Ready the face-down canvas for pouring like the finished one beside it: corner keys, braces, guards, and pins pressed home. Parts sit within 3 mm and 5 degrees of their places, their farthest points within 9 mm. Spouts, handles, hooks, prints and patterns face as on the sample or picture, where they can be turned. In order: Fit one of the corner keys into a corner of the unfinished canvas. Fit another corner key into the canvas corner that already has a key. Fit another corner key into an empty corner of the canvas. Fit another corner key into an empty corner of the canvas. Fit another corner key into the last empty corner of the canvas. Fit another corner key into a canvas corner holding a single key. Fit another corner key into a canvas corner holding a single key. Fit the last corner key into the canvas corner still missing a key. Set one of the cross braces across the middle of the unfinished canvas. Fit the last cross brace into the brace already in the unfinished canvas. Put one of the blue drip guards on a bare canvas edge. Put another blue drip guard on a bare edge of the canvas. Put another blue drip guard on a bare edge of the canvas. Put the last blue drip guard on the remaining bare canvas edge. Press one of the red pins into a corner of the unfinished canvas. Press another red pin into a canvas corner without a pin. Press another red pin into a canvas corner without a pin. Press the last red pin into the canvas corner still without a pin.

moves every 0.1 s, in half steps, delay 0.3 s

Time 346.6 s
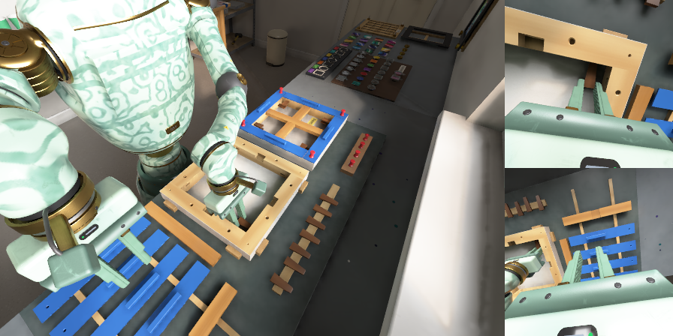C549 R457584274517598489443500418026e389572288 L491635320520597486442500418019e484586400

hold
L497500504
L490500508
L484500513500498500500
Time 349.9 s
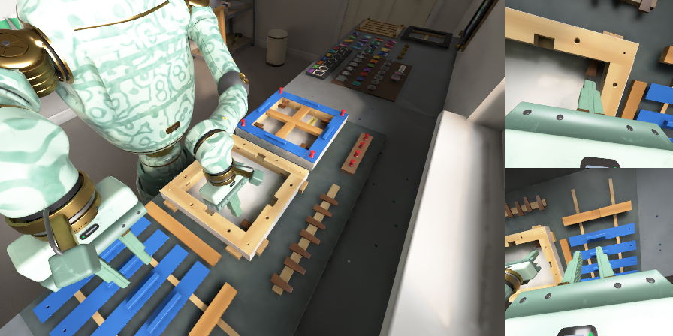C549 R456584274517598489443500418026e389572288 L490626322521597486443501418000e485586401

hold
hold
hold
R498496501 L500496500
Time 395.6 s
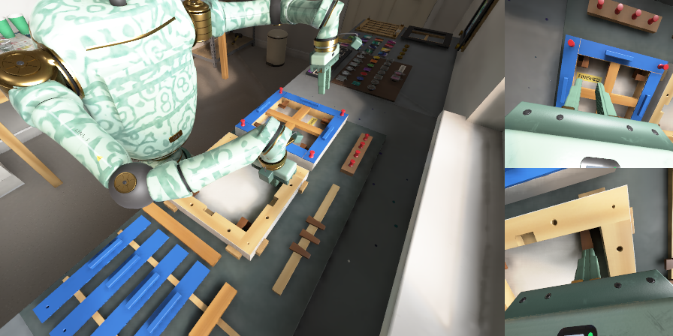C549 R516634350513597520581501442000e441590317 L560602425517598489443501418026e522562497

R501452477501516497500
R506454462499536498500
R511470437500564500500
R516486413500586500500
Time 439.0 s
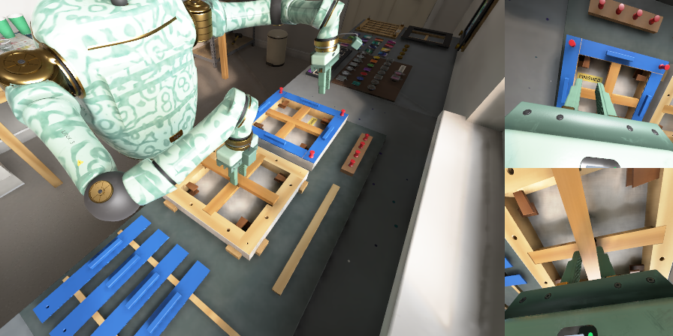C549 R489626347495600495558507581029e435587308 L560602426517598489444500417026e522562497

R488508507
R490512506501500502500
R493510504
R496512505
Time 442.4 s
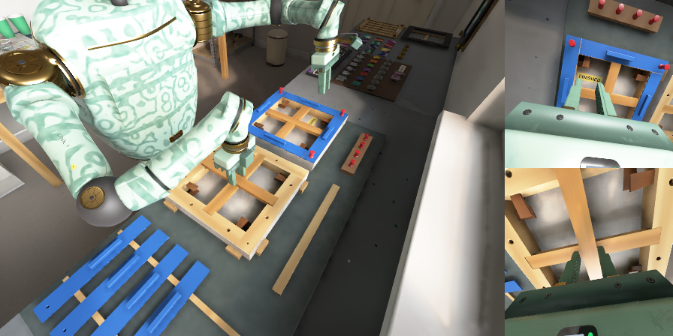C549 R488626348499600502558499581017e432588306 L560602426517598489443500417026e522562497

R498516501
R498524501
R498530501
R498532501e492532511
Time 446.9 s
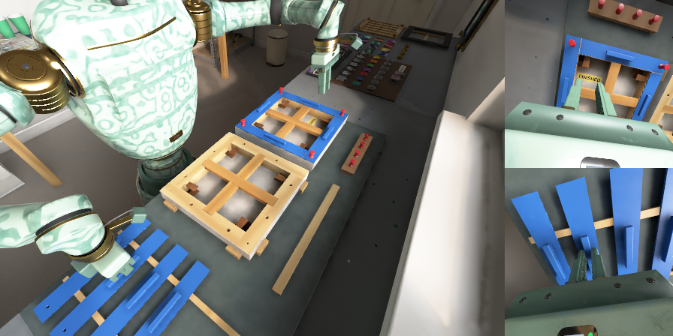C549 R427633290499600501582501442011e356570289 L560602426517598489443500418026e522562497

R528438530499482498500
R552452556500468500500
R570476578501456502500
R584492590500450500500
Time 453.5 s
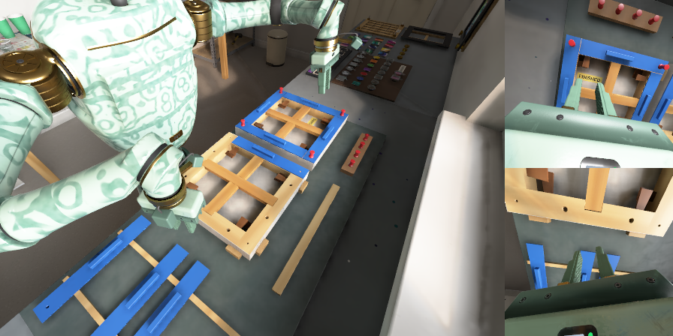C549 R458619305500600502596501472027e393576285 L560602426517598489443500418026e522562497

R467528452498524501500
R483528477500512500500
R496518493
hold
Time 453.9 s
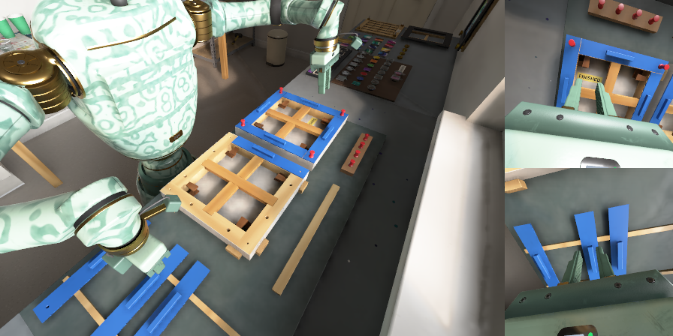C549 R446622287499600501583502444027e377573284 L560602426517598489443500418026e522562497

hold
hold
R491506491
R484514479497500499500
R479524475
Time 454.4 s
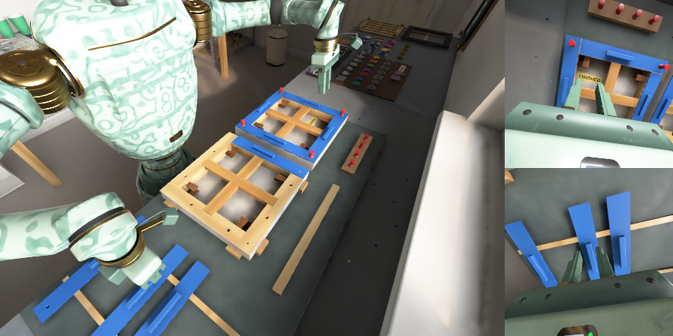C549 R445625285499600502581502442027e374574285 L560602426517598489443500417026e522562497

R484530479
R491530487
R495526496
R498514501
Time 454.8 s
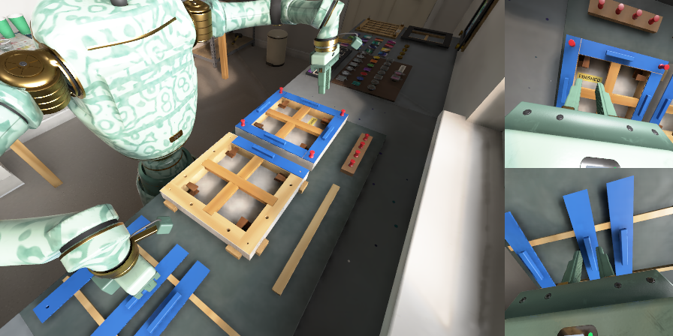C549 R442629281499600501581501442027e372575285 L560602426517598489443500418026e522562497

R498504501499500498473
hold
hold
hold
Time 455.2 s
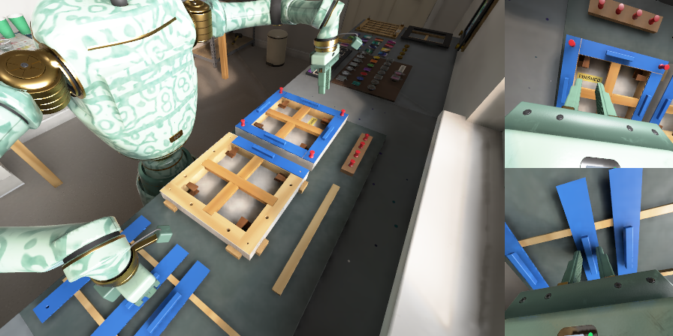C549 R442633280499600500581501442027e371577286 L560602426517598489443500418026e522562497

R500496500
R501482502
R505464504
R518446515
R538440532
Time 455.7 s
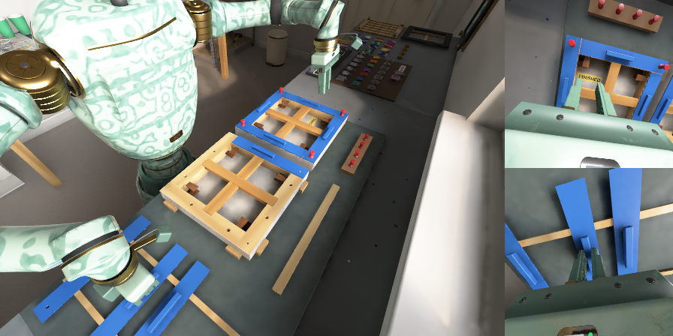C549 R441633280500600500581500442011e370576286 L560602426517598489443500417026e522562497

R566456553
R588478572
R602492585
R606496588
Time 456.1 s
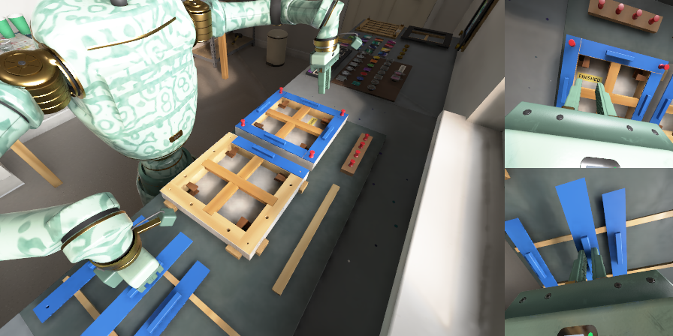C549 R447622284500600500581500442011e374574285 L560602426517598489443500417026e522562497

R606498588e621512524
R606498588
R607500590
R606500588
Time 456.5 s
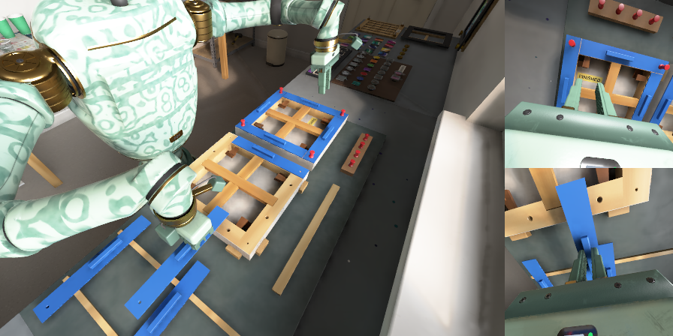C549 R468621301499600501581501442011e396575285 L560602426517598489444501417026e522562497

R606498588502500499500
R602498585
R589498574
R570500557
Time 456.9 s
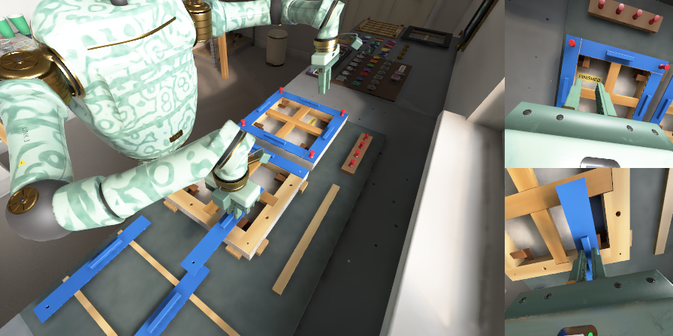C549 R490621320498600501581502442011e421576294 L560602426517598489444501417026e522562497

R543504536
R519508517
R504506503
R499502498
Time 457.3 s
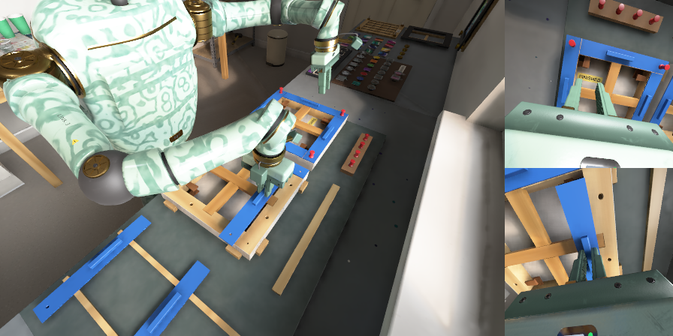C549 R507621334498600501581503442011e440574308 L560602426517598489444500417026e522562497

R499500498
hold
R502500499
R510500492
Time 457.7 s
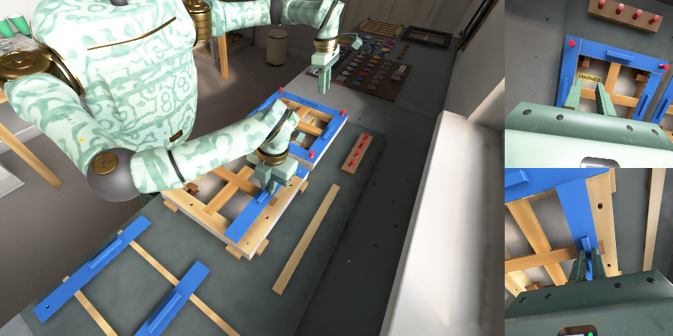C549 R509622335499600502581502442011e442575311 L560602426517598489443500418026e522562497

R520502487
R531504481
R534508479
R524510485
R510514492
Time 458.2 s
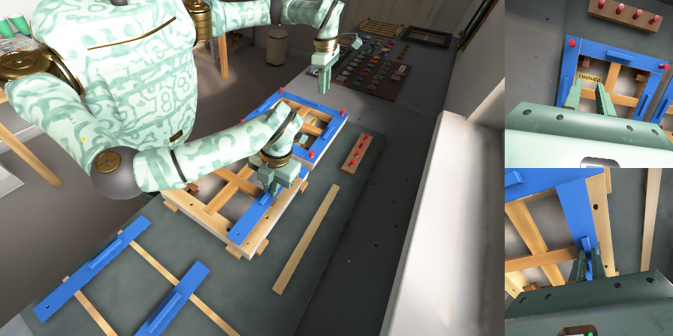C549 R511623333499600502581502442011e443575312 L560602426517598489444500417026e522562497

R502516499
R500518500
R498520501
R498524501500500500500
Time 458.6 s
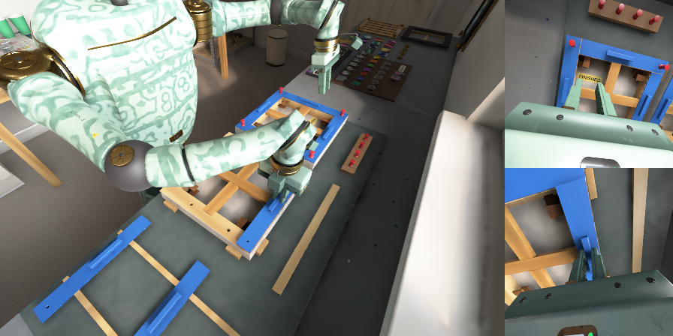C549 R516625330499600502581502442011e446575316 L560602426517598489443500417026e522562497

R498522501
hold
hold
R498510501
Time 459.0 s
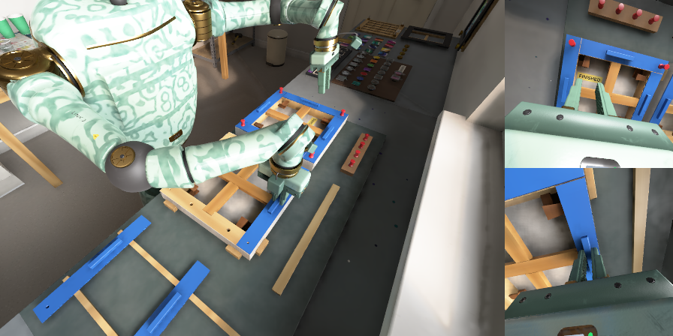C549 R516627330499600501581501442011e446577317 L560602426517598489443500418026e522562497

R498502501
R498498501
R498498501501500502516
hold
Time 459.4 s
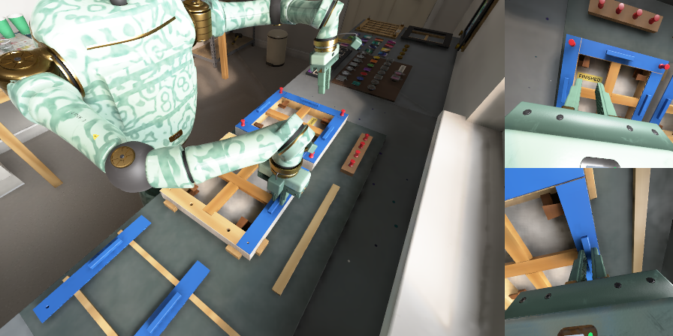C549 R516627330499600501581501442011e446577317 L560602426517598489443500418026e522562497

hold
hold
R499498498
R496486497
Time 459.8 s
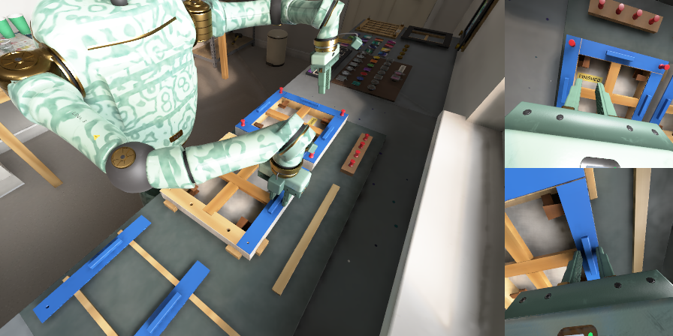C549 R516627330499600502581502442027e446576317 L560602426517598489443500417026e522562497

R492472493
R473472476
R453480457e459504450
R430492431
R412498416
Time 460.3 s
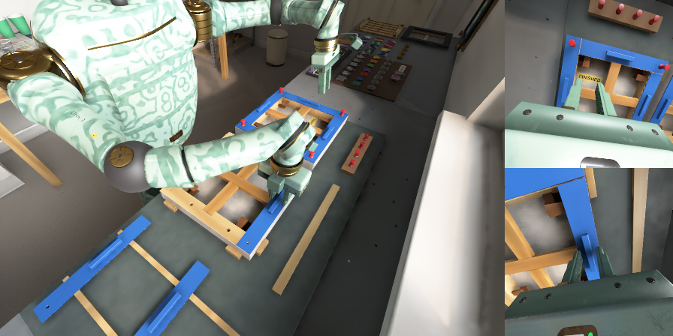C549 R515624330499600502581502442027e446575316 L560602426517598489443500417026e522562497

R404498409
R401500408
R400500407
R402500406
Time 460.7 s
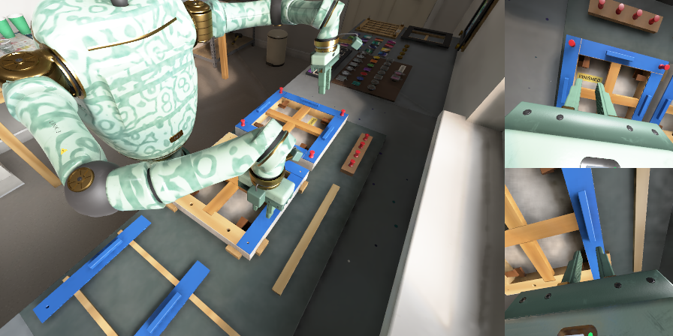C549 R503622317499600501581502442027e433576302 L560602426517598489443500418026e522563497

R402500406
R403500407
R409504413
R418508422
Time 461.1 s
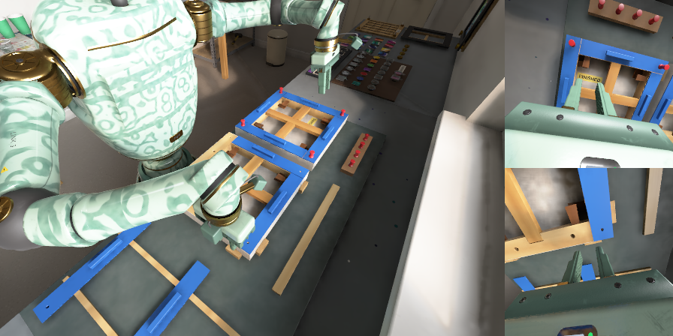C549 R482622298499600501581501442027e412577290 L560602426517598489443500418026e522563497

R439514444
R466516468
R487512489
R495504496
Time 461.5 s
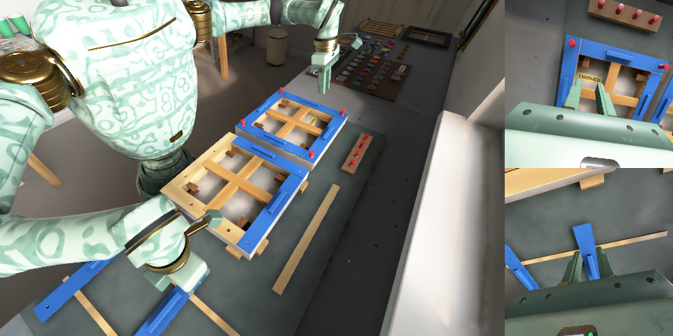C549 R464622280499600501581501442027e393576285 L560602426517598489443500418026e522563497

hold
hold
R492506490e497510502
R484516479
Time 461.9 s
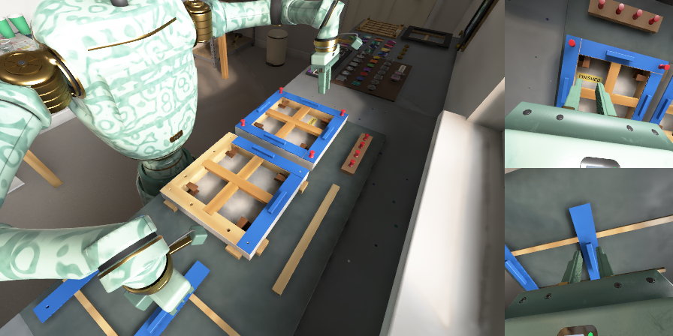C549 R459625275499600501582501442027e389577285 L560602426517598489444500417026e522563497

R480528472
R482532476
R491532487
R495524496
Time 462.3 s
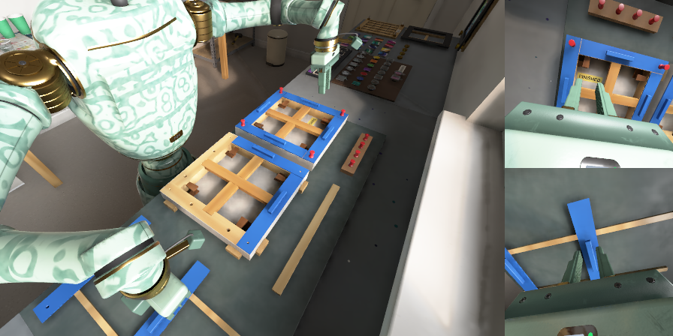C549 R458626273499600501581502442027e388579285 L560602426517598489443500418026e522562497

R498514501
R501504502498500501473
hold
hold
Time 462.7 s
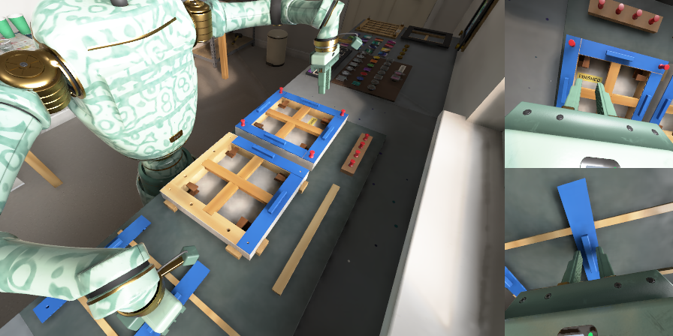C549 R455633270499600501581502442027e386581286 L560602426517598489443500418026e522563497

hold
R498496501
R498486501
R499470503499504498500
R502450512499514498500
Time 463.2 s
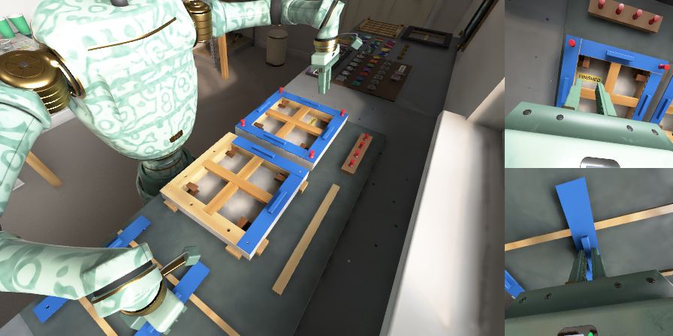C549 R455633270498600501581502442011e386582286 L560602426517598489443500417026e522563497

R504440528500530500500
R510450551500552500500
R516468571500572500500
R519486583500584500500
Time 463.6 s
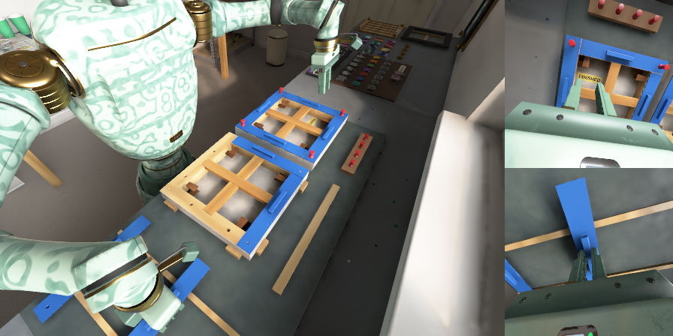C549 R456628271499600500579501439011e386579285 L560602426517598489443500417026e522563497

R519494588500590500500
R518498591502592499500
R520500590502592499500
R519500588502590499500
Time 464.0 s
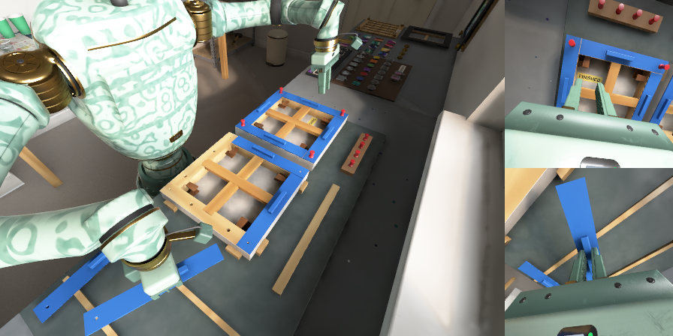C549 R459620284499600500543500410011e388573284 L560602426517598489444500417026e522562497

R518500582502584499500
R513498566502568499500
R509500550500552500500
R505504529500530500500
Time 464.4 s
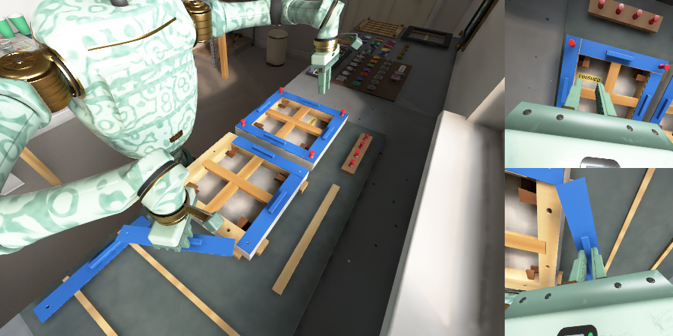C549 R463621303499600501479500402011e394570284 L560602426517598489444500417026e522563497

R503508514502514499500
hold
hold
hold
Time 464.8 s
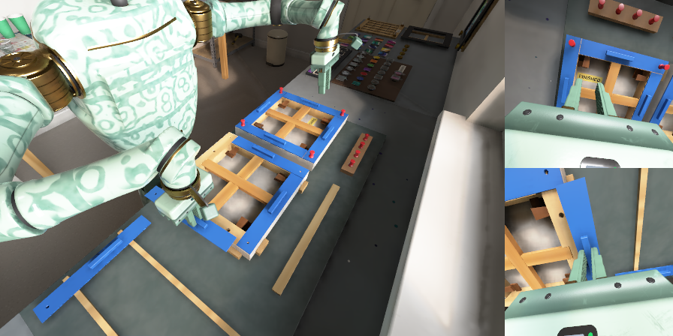C549 R465621313498600501443500418011e400567285 L560602426517598489443500418026e522562497

R506500510
R513502520
R521506530
R524508530
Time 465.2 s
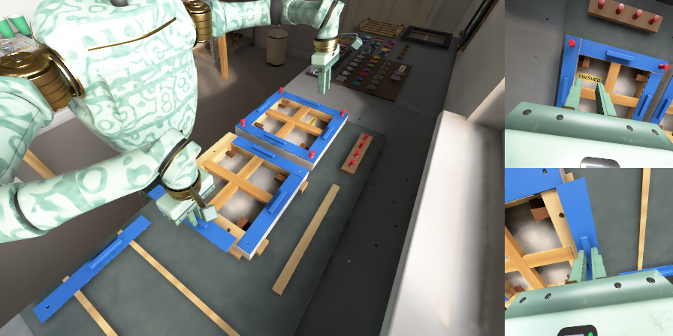C549 R465622314499600502442501419011e400568285 L560602426517598489443500418026e522563497

R517512523
R506514510
R499518503500500500500
R498518501
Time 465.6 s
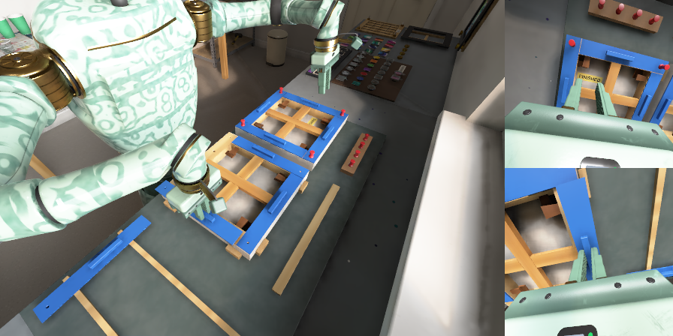C549 R469623319499600502442501419011e406568286 L560602426517598489444500417026e522563497

R498520501e499520503
R498522501
R498520501
hold
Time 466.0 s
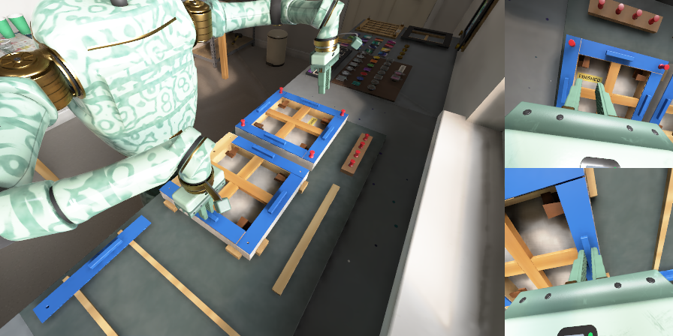C549 R470626320498600502442501419011e407570287 L560602426517598489443500418026e522562497

hold
R498510501
R497500499
R498498501
R498498501500500500516
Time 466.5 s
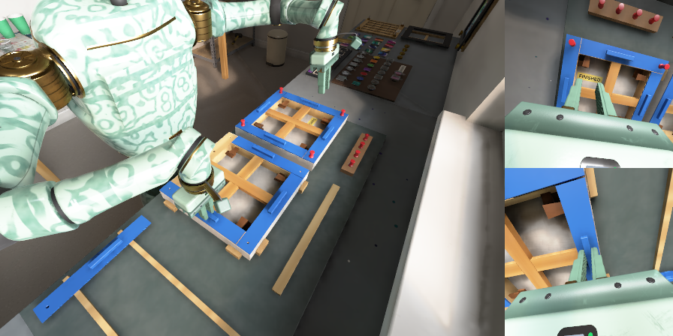C549 R470626320499600501442500419011e407571287 L560602426517598489443500418026e522562497

hold
hold
hold
R499496498
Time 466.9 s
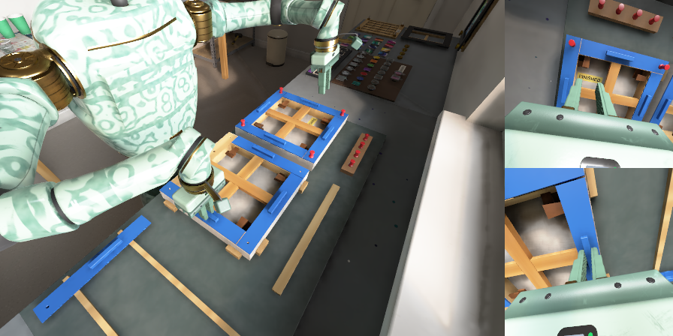C549 R470626320499600501442501419019e407571287 L560602426517598489443500417026e522563497

R497484499500498500500
R492470498500494500500
R473462492500476500500
R448464485500456500500
R418478477500432500500
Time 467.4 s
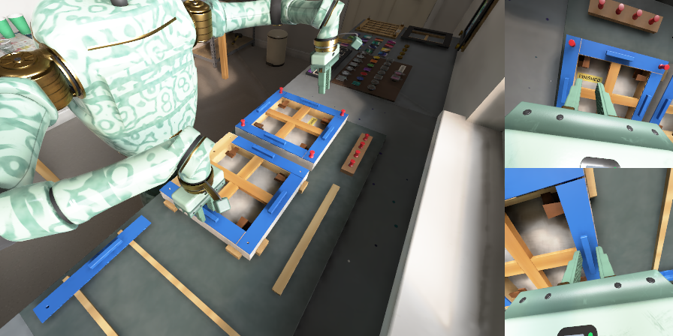C549 R470625320499600502442501418027e407570287 L560602426517598489443500417026e522562497

R399492471500414500500
R389500468501404502500
R384500468501402502500
R383500466501400502500
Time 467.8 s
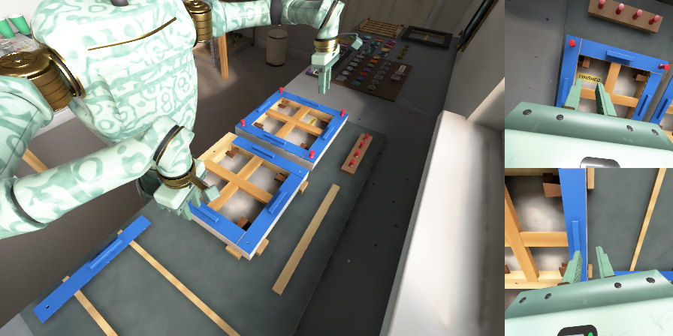C549 R460618317499600501469501405027e396567284 L560602426517598489443500418026e522562497

R383502466501400502500
R395510471501410502500
R413518475501426502500
R443524484501452502500
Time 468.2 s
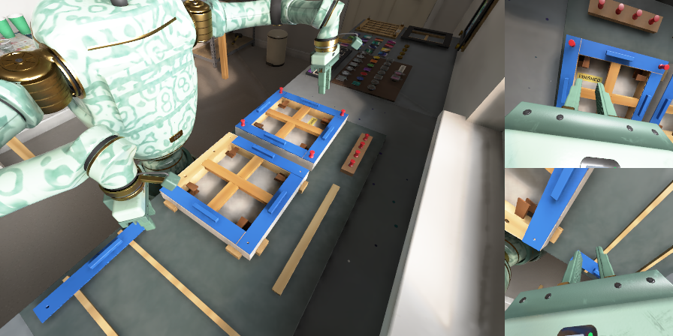C549 R437618310500600501537501407027e370568285 L560602426517598489443500418026e522562497

R470526491500474500500
R489518497
hold
hold
